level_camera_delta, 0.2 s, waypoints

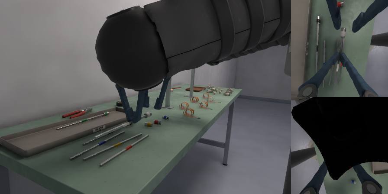R 29 160 726, -12 97 -21, -84 1 54, 32. L -30 187 642, 11 98 17, 84 0 -55, 4. Camera 1067, 1 18 98, 100 -4 0

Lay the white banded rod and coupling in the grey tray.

R508481514500500500500 L478499514502500503496
